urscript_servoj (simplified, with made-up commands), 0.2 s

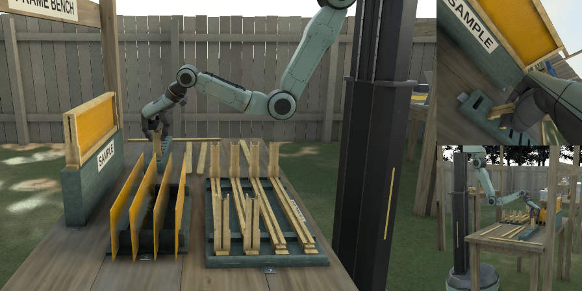R joints 18 19 94 -10 -75 -9, 661 -227 110, -6 -24 -97, 96 -26 0, 12, tips 20 32 148, 21 74 150, 8 53 87, -13 48 77. Torso joints 704. Base. Camera 851 1151 440, -29 -92 -26, -95 30 0
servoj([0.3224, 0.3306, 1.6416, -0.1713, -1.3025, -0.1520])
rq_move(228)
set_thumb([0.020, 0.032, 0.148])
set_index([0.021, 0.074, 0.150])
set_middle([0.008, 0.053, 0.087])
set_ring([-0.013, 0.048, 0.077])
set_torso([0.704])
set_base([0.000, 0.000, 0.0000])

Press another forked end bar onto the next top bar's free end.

servoj([0.3224, 0.3311, 1.6424, -0.1713, -1.3038, -0.1524])
rq_move(255)
set_thumb([0.021, 0.050, 0.144])
set_index([0.024, 0.056, 0.144])
set_middle([0.008, 0.053, 0.083])
set_ring([-0.013, 0.048, 0.073])
set_base([0.000, 0.000, 0.0001])
